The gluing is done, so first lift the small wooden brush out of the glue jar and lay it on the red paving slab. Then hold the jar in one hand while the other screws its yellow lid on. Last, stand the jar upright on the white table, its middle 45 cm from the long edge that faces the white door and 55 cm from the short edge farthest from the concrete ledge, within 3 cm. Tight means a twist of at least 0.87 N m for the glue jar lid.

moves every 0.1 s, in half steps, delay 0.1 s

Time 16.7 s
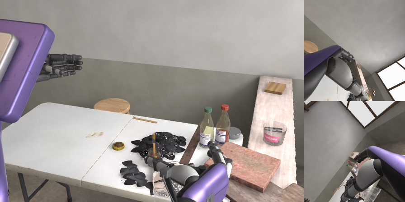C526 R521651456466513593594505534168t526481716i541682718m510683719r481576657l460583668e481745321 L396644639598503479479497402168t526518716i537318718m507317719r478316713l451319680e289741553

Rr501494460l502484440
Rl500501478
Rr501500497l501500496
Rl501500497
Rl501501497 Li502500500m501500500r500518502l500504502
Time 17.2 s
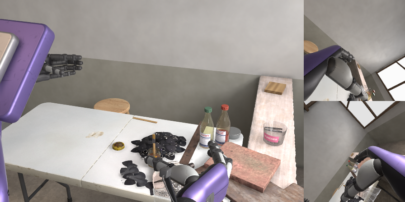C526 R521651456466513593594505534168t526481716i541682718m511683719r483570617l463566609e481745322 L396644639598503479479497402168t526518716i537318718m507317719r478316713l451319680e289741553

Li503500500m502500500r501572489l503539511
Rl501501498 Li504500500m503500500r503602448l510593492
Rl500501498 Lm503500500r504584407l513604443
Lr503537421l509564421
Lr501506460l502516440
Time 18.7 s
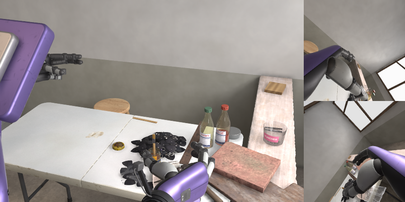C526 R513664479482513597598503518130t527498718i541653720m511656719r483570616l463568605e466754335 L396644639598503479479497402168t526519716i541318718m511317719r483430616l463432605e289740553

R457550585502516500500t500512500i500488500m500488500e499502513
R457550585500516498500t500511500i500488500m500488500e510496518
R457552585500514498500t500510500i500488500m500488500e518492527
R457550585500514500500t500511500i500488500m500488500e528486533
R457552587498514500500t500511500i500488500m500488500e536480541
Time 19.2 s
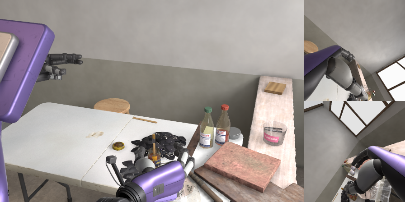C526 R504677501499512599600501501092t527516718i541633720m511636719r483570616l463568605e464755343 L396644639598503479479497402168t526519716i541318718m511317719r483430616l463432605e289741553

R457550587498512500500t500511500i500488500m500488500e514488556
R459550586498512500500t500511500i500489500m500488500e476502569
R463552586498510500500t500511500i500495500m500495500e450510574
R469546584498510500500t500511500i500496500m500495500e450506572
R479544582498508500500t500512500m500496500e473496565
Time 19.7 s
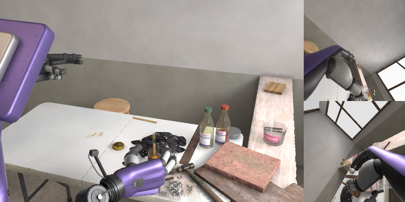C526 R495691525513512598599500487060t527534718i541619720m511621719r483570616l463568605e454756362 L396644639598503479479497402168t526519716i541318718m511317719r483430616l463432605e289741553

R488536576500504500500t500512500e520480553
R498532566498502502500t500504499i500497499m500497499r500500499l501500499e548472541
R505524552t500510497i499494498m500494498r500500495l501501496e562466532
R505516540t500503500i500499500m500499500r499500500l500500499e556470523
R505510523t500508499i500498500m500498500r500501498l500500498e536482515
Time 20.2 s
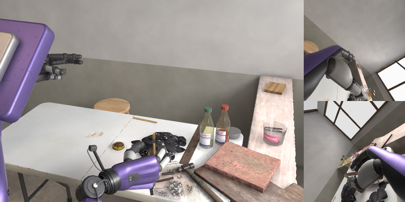C526 R495699542517511598599500483039t527548716i541614718m511614718r483570613l463569602e460750373 L396644639598503479479497402168t526519716i541318718m511317719r483430616l463432605e289741553

Rt501511498i500497499m500497499r500500495l501501496e522490506
Rt499498501i500503501m500503501r500500502l501500502
Rl500500503
Rr500500504
R498498500r500500501l500500501
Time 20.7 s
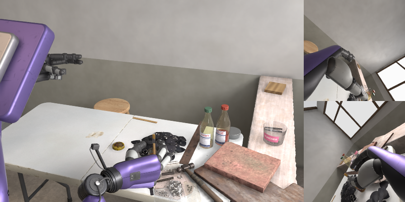C526 R495700543516512598599500484043t526548718i541617720m511617719r483570615l463569604e462750373 L396644639598503479479497402168t526519716i541318718m511317719r483430616l463432605e289741553

Rt500499500
R498496498
R498496498
hold
hold
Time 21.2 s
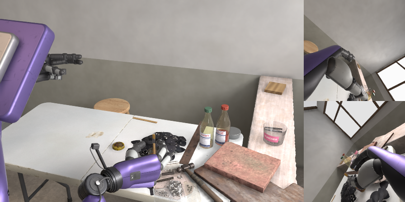C526 R495699543516512598599500484045t526546718i541617720m511618719r483570616l462568604e462750374 L396644639598503479479497402168t526519716i541318718m511317719r483430616l463432605e289741553

R498498502
R500500520e528482516
R505504540e551466530
R509508551500500498500e559456538
R507508552e559452536
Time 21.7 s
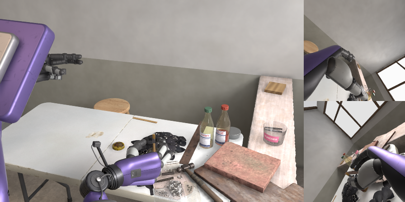C526 R496700551516511598599500484045t526546718i541617720m511618719r483570616l462568604e469744379 L396644639598503479479497402168t526519716i541318718m511317719r483430616l463432605e289741553

R507504541e558450533
R507502531e554454525
R503502516e539470512
Re521486504
hold
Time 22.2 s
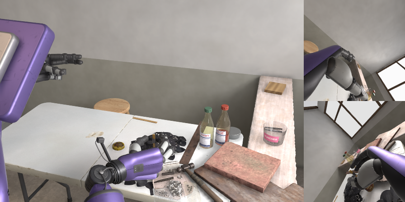C526 R498702558516511598599500484045t526546718i541617720m511618719r483570616l462568604e477737385 L396644639598503479479497402168t526519716i541318718m511317719r483430616l463432605e289741553

hold
hold
R498500498500500500500
Rt500505500i500494500m500495500
hold
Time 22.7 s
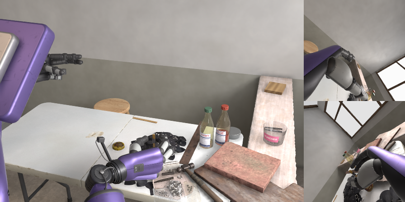C526 R498702558516512598599500484043t526547718i541616720m511617720r483570616l462568604e478736384 L396644639598503479479497402168t526519716i541318718m511317719r483430616l463432605e289741553

Rt500505500i500493500m500494500
Rt500504500i500493500m500494500
Rt500504500i500493500m500495500
Rt500504500i500493500m500494500
Rt500504500i500493500m500494500
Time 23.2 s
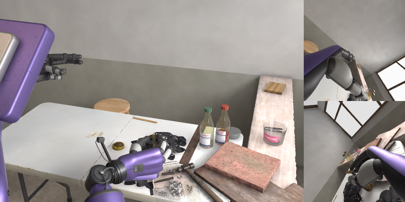C526 R498702558516512598599500484024t526555718i541604720m511607720r483570616l462568604e478736384 L396644639598503479479497402168t526519716i541318718m511317719r483430616l463432605e289741553

Rt500504500i500493500m500494500
Rt500505500i500493499m500494499
Rt500505500i500493499m500494500
Rt500505500i500494500m500495500
Rt500500499i500499500m500495500
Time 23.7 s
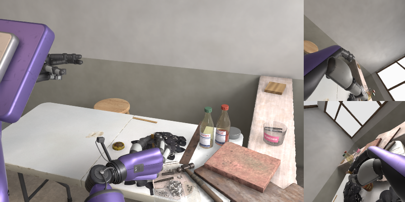C526 R498702558516512598599500484010t526560718i542595720m511598720r483570616l462568604e478736384 L396644639598503479479497402168t526519716i541318718m511317719r483430616l463432605e289741553

Rt500503499i499498499m500499499
Rt501508498i499497498m500498498r500501497l501500498
Rt501512497i499495498m500498498r500500495l501501495
Rt501512497m500496498r500500495
Ri499494498r500500495l501501496
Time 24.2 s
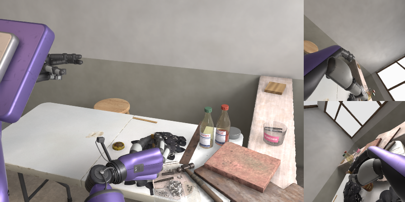C526 R498702558516512598599500484008t526562717i542595720m511597719r483570612l463569601e478736384 L396644639598503479479497402168t526519716i541318718m511317719r483430616l463432605e289741553

Rr500501495l501501496
Rt501510497r500501495l501501496
Rr499501495l501501496
Rr499501495l500501496
R498496500
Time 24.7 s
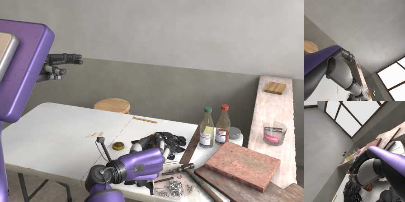C526 R498702558516512598599500484007t526562717i542595720m511597719r483571603l463571594e478736384 L396644639598503479479497402168t526519716i541318718m511317719r483430616l463432605e289741553

R498488500r500501496l500501496e527472502 L498492498e502490508
R498478498e544446503 L496480499e497478507
R500462498500500498500r500502497l500501497e533440501 L495464497e495464507
R498454498e514444499 L495454497e496454511
R498446500r499503499l500501499e506446499 L498446498500500500500e495448515
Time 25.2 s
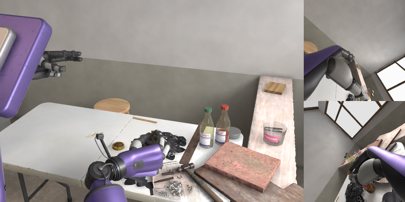C526 R498695558516511598599499484007t526562717i542595720m511597719r483573599l462573589e483726385 L396637639598503479479497402168t526519716i541318718m511317719r483430616l463432605e288735553

R498446498e502448500 L498446498e496446517
R498452498e502450500 L498452498e497450513
R498456498e502452498 L496458501e500454508
R498458500e502452498 L496458501e502456508
R498456498e502450498 L498456498e502456508
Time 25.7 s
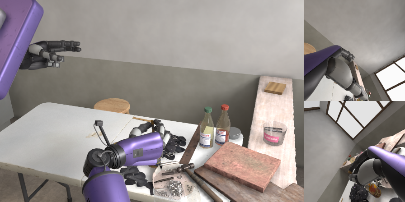C526 R498682558516512598599499484007t526562717i542595720m511597719r482575598l461573589e483713385 L396625639598503479479497402168t526519716i541318718m511317719r483430616l463432605e286722554

R498456498e502450498 L498456498e502454508
R498456498e502450498 L498456498e502454508
R498458498e502450500 L498458498e502454508
R496456499e502450500 L498456498e502454510
R498458498e502452500 L498458498e504454509
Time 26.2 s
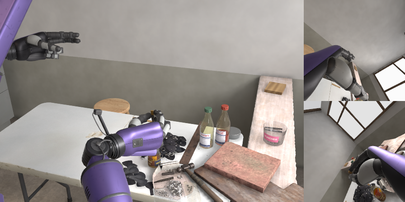C526 R498671558516512598599499484007t526562717i542595720m511597719r482575598l461573589e483700384 L396613639598503479479498402168t526519716i541318718m511317719r483430616l463432605e286710554

R498458498e502452500 L498456498e502454510
R498460498e502452500 L498458498e502454510
R498458498e502452500 L498458498e502454510
R498464498e502454498 L496464499e503456505
R498476500t502509498i498493498r500501499e501458496 L496476501e504462499
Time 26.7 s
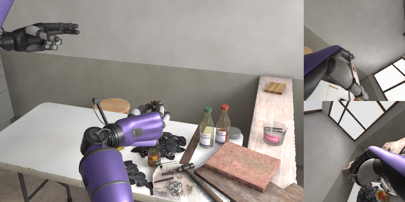C526 R498661558516512598599499484007t526562717i542595720m511597719r482575598l461573589e482691384 L396603639598503479479498402168t526519716i541318718m511317719r483430616l463432605e285701554

Re502474498 L498488500
hold
hold
L498496498500500500500
hold
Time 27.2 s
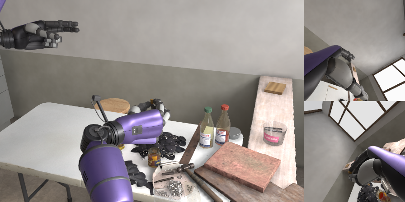C526 R498660558516512598599499484007t526562718i541595720m511597719r483575598l461573589e482686383 L396602639598503479479497402168t526519716i541318718m511317719r483430616l463432605e285697552

hold
R498496498
hold
hold
hold
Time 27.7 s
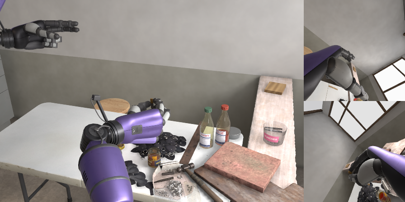C526 R498659558516512598599499484007t526562718i541595720m511597719r483575598l461573589e482685383 L396601639598503479479497402168t526519716i541318718m511317719r483430616l463432605e285697552

hold
hold
hold
hold
hold
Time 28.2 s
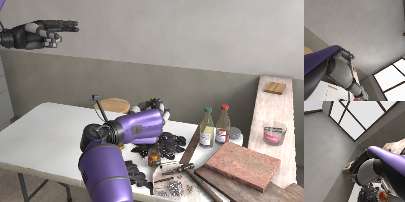C526 R498659558516512598599499484007t526562718i541595720m511597719r483575598l461573589e482685383 L396601639598503479479497402168t526519716i541318718m511317719r483430616l463432605e285697552

hold
hold
hold
hold
hold
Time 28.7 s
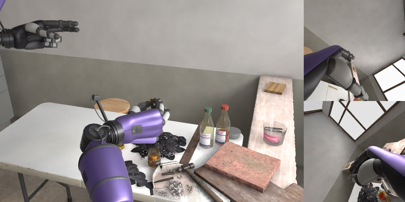C526 R498659558516512598599499484007t526562718i541595720m511597719r483575598l461573589e482685383 L396601639598503479479497402168t526519716i541318718m511317719r483430616l463432605e285697552

hold
hold
hold
hold
hold
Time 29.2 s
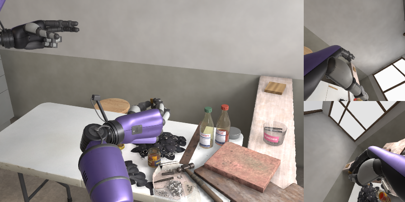C526 R498659558516512598599499484007t526562718i541595720m511597719r483575598l461573589e482685383 L396601639598503479479497402168t526519716i541318718m511317719r483430616l463432605e285697552

R516502497493498497500 L519510494501500504500t500498501i500505501m500502500
R534508495485494495500 L543522489502498508500t500490502i500514501m500511500
R551514491478492492500e558462475 L565532486503498512500t500489502i500514501m500512500
R557518490475490489500e567452471 L572538484503498514500t500487501i500511500m500512500
R561516491471488488500e571442470 L580544483503498516500t500490500i500511500m500512500
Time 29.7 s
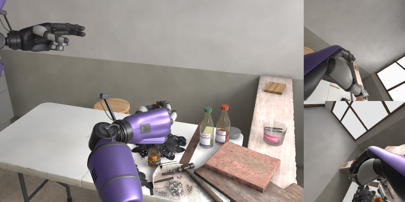C526 R507663557513525596599492489007t526562718i541594720m511597719r483575598l461573589e491679379 L409609637597511479479498402148t527506718i541334720m511330719r483430616l463432605e285696554

R568518492466488487500e570434475 L588548481504496518500t500491499i500510500m500512500
R573518488466488487500e569430477 L594550480504496518500t500491499i500510500m500512500
R573520488466488487500e565426480 L591550478504496518500t500490500i500510500m500512500
R572520491465488487500e558424485 L590550481504496520500t499488500i500510500m500512500
R572520491465488487500e552422493 L590548479504496520500t500488500i500510500m500511500
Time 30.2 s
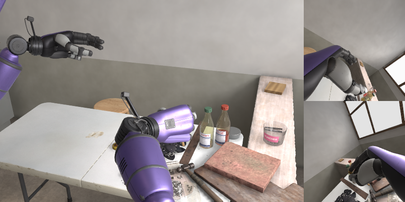C526 R526671554507551586598479504007t526562718i541594720m511597719r483575598l461573589e508662372 L434624632594528482482498402113t526490718i541351720m511350719r483430616l463432605e289693561

R572520491465488487500e547422498 L591550474504498520500t500490500i500504500m500505500
R572520491466488487500e540424504 L588554471506498519500t500497500i500503500m500504500
R570520493466488487500e533424511 L585556465506498519500t500497500
R570520491466490487500e527426519 L579558460504500520500t500498500i500502500m500503500r500500499l500500499
R570520491466490487500e522428526 L576560455504500520500i500501500m500501500r500499500l500500499
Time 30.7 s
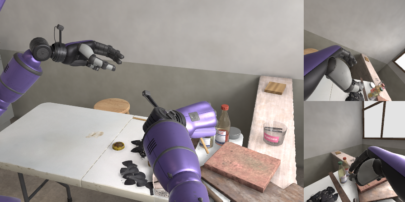C526 R545680552506574567593472523007t526562718i541594720m511597719r483575598l461573589e519642372 L458640625588545485483499401097t527480718i541357720m511357719r483430616l463432604e299689571

R570520493466490485500e513432532 L571562450504502520500t500496500i500502500m500502500r500500499
R570522493466490485500e506438540 L566564445506502517500t500499500i501500500m500499500r500500501l501500500
R568522494466490487500e499444545 L561562442506504517500
R569530495466490487500e490456557 L558568434504506520500i500499500
R566540500468492484500e479468566 L553568431504506520500t500501500
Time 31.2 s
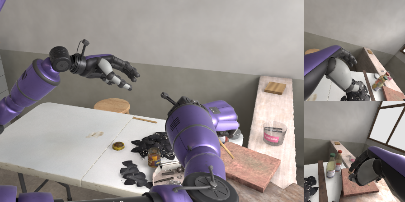C526 R565689549509590542586472542007t526562718i541594720m511597719r483575598l461573589e521625380 L475659610578561487482501402095t527478718i542358720m511357719r483430616l463432604e312689575

R560556505470492484500e467484577 L544568427504506518500
R554570511474492485500e457504585 L537568425501508516500
R542574515481494486500m500497499e449520587 L532568421501510516500
R530576514485498487500 L530570420502510518500
R519566512491500486500 L526566419501510516500
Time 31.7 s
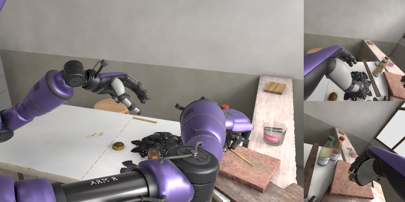C526 R579709551513597519579478557007t526562718i541594720m511597719r483575598l461573589e513622398 L485679591567573486478502402095t527479718i541357720m511357719r483430616l463432604e323693573

R512552510493500487500 L521566416501510516500
R508538509498500490500 L519564418501510516500
R503528505498500492500 L518562422501510516500
R500518500 L516556433501510514500
L514546442500508510500e540508485
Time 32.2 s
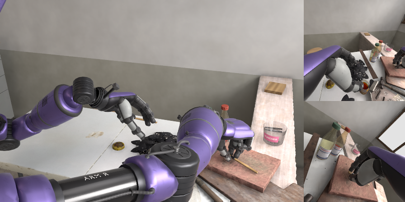C526 R582719554518597514577478559007t526562718i541594720m511597719r483575598l461573589e506627407 L490697570555582485472502404095t527479718i541357720m511357719r483430616l463432604e333699566

L509534455500506508500
L507526466499504506500
L502514481
L499504494498502502500
hold
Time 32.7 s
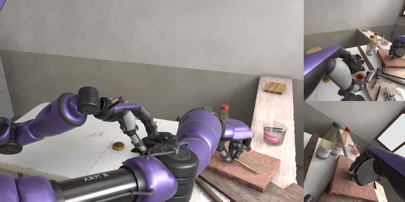C526 R582719554519597515577476559007t526562718i541594720m511597719r483575598l461573589e506627406 L491703562550585485469501405095t527479718i541357720m511357719r483430616l463432604e337700563

L498498500
hold
hold
L498496498
hold
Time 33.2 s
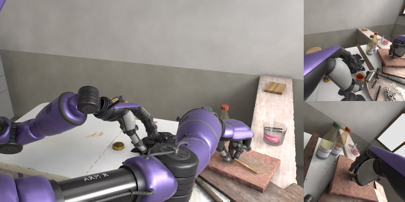C526 R582719554519597514577476559007t526562718i541595720m511597719r483575598l461573589e506627406 L491703562550585484469500405095t527479718i541357720m511357719r483430616l463432604e337700563

hold
L498498498
hold
hold
Rt501505499i499496499m500498500 L506516499
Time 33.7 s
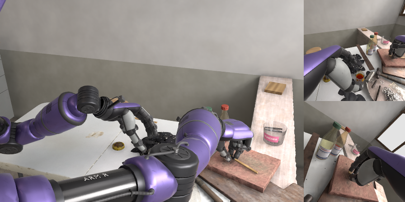C526 R582719554519597514577476559007t526562718i541595720m511597719r483575598l461573589e506627406 L491703562550585484469500405095t527479718i541357720m511357719r483430616l463432604e337700563

Rt499500500i500499500m500499500 L514536499
Rt500498500i500501500m500501500 L518550496
R495496495t500497500i500503499m500503499 L518552496500500498500e505508487
R492478493t500496500i500505500m500504499 L513550495
R490456494t500492500i501516502m500509500r500499503l500499503 L510544498
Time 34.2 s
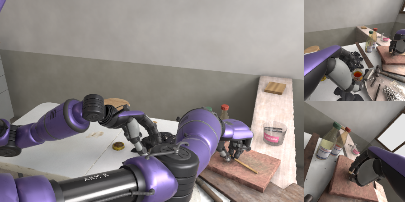C526 R582718553519597515578476558014t526559718i542598720m511600719r483575598l461573589e507627405 L496716562549585483468500405095t527479718i541357720m511357719r483430616l463432604e336702560

R488436492t500485500i499517500m500516500r501494506l502495505e500474510 L507534496
R486430491t501479500i499520499m500521500r500498508l501498507e502468510 L503526497
R488432492t500476500i499521498m500522500r500499505l502496506e499472513 L500516498
R488440492497498503500t500475500i500523500m500524500r499499504l501499509e496480517
R493462495i501520500m500519500r499501506e488490521 L498498498
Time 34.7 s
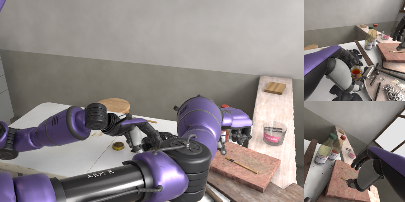C526 R580701552521597516577474558076t526529718i541631719m511631719r483572607l463568598e513618399 L497722561550585483469500405095t527479718i541357720m511357719r483430616l463432604e334704558

R493484497t500492500r499501506l500501505
Rr500500504l501500503
Rr500499503
Rr500499502
Rr500499502
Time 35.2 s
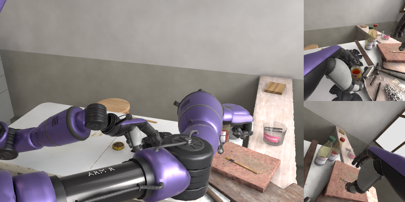C526 R579700552519597515577476559095t526521718i542642720m511642719r482571614l463568604e513617400 L497722561550585484469500405095t527479718i541357720m511357719r483430616l463432604e334704558

R495496497r500499502
hold
R495496497
hold
hold
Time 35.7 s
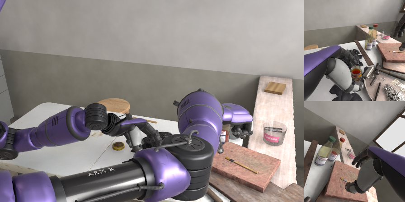C526 R579699551519597515577476559095t526521718i542642720m511642719r482570616l463568604e513617399 L497722561550585484469500405095t527479718i541357720m511357719r483430616l463432604e334704558

hold
Lt500495500i500505500m500505500
hold
Lt500495500i500505500m500505500
Lt500496500i500505500m500505500
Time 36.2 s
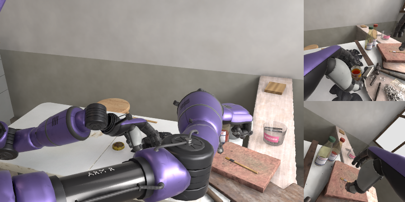C526 R579699552519597515577476559095t526521718i542642720m511642719r482570616l463568604e513617399 L497722561550585484469500405086t527474718i541362720m511362719r483430616l463432604e334704558

Lt500496500i500505500m500505500
Li500506500m500505500
Lt499496500i500506500m500505500
Lt499496500i500506500m500505500
Lt500496500i500506500m500505500
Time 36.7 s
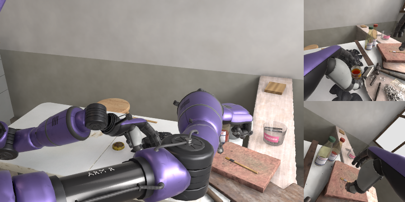C526 R579699552519597515577476559095t526521718i542642720m511642719r482570616l463568604e513617399 L497722561550585484469500405072t526468718i541371720m511370719r483430616l463432604e334704558

Lt500496500i500506500m500505500
Lt500496500i500506500m500505500
Lt500495500i500506500m500505500
Lt500495500i500506500m500505500
Lt500495500i500506500m500505500
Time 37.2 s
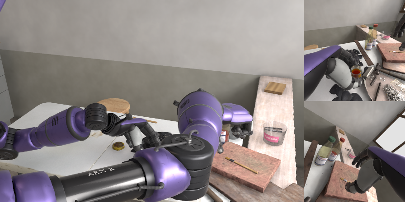C526 R579699552519597515577476559095t526521718i542642720m511642719r482570616l463568604e513617399 L497722561550585484469500405058t526463718i541380720m511377719r483430616l463432604e334704558

Lt500495500i500506500m500505500
Lt500495500i500501500m500505500
Lt500499500m500505500
Lt500499500i500503499m501500500
Lt501488498i499509498m500504498r500500497l500500498
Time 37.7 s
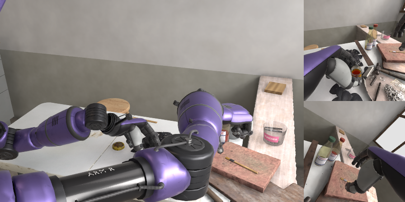C526 R579699552519597515577476559095t526521718i542642720m511642719r482570616l463568604e513617399 L497722561550585484469500405049t526459718i541383720m511384720r483430616l463432604e334704558

Lt502476494i499514496m500509496r500500495l501500495
Lt502468492i498517496m499514495r500500495l501499495
Lt502469492r500500495l501499496
R492496490504502501500 L498490498i497517495r500499495l501499496
R481494478511504504500 L498476498r500499495l501499496
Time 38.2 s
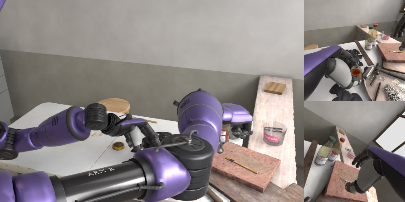C526 R579699551519597516578475558095t526521718i542643720m511642719r482570616l463568604e514617398 L497722561550585483469500405045t526456718i542386720m511385719r483430608l463431597e334704558

R470492464520506508500 L500458498r500499495l501499496
R464492455525506511500 L501446496t504469492r499499495l500499496e538490514
R458496448528506515500 L502440491500502500500e547488517
R453498445528508516500 L507436484500504500500r499499496l500499496e554488513
R449500442529508518500 L512438471500506502500e561490507
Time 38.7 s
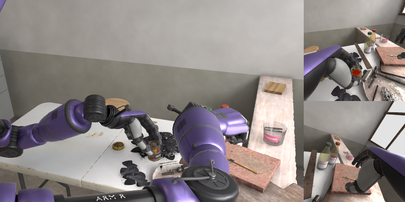C526 R569696541515591539584467544095t526521718i542643720m511643719r482570616l463568604e523627373 L498709560551584483468500405045t526457718i541386719m510385719r483429601l462429592e340702561

R447498442531506520500 L518440459500508502500r500498497l500498498e568490502
R447500442531506520500 L522450452500510502500e567492496
R449500443530506518500 L525460446500510500500r500497499l500499499e564494492
R447498446530508518500 L528464441500510498500e561494491
R445498444532508518500 L526466441500512500500r499497499
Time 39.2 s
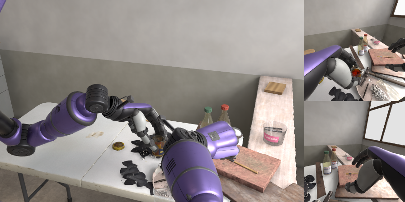C526 R555693527508576564591468526095t526521718i542643720m511643719r482570616l463568604e522647348 L504697546549585480461500408045t526457718i541386719m510385719r483426599l461427589e354701560

R445498444532508516500e466578429 L526466441498512500500
R445500446532506516500e461576433 L526466441498512498500
R446496448534506515500e454580436 L525468446500512498500
R444498447536508515500e444584440 L520472453500510500500
R445496446536510515500e437584444 L518476459498508498500
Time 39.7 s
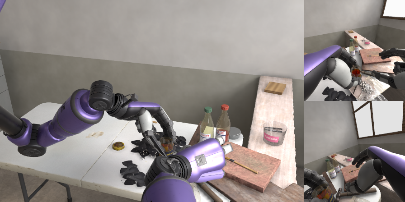C526 R541690513506554584596475509095t526521718i542643720m511643719r482570616l463568604e511669328 L511689532546585475452500412045t526457718i541386719m510385719r482424598l461427589e368699556

R445496446536510515500e427584448 L515478466498508498500
R444498449535508513500e422582451 L508484478
R442498449537508512500e415580457 L502492489
R442498449537510512500e410580462
R442498451538512514500e403576470 L498498498
